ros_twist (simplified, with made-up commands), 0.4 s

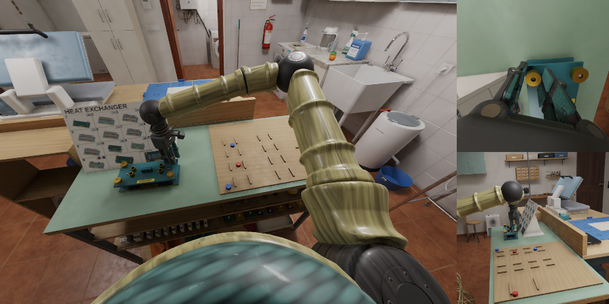R 653 62 85, 0 0 -100, -85 52 0, 31. Base. Head -19 46. Camera 127 -27 598, 66 -23 -72, -33 -94 0

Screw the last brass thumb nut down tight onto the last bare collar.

twist: {linear: {x: 0.001, y: 0.001, z: -0.001}, angular: {x: 0.00, y: 0.00, z: -1.95}}
gripper: {position: 0.019}
cmd_vel: {linear: {x: 0.000, y: 0.000}, angular: {z: 0.000}}
head: {pan: 0.00, tilt: 0.00}
